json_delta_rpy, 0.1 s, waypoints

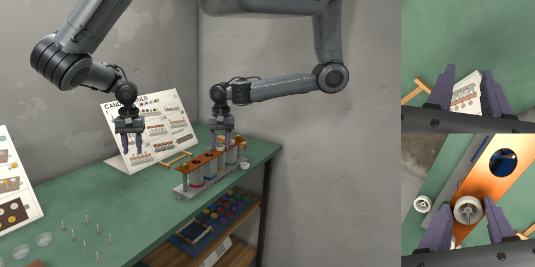R 220 -41 116, 0 0 -100, 43 90 0, 46. L 323 271 131, 0 0 -100, 48 88 0, 37. Base. Camera -549 508 521, 80 -48 -35, -51 -86 0

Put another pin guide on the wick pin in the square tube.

{"right": {"position": {"x": 0.0, "y": 0.0, "z": 10.0}, "rotation": {"roll": 0.0, "pitch": -0.1, "yaw": -0.2}}, "left": {"position": {"x": 0.7, "y": -0.2, "z": 0.0}, "rotation": {"roll": -0.1, "pitch": 0.0, "yaw": -0.5}}, "base": {"forward": 0.0, "left": 0.2, "turn_left": 0.0}}
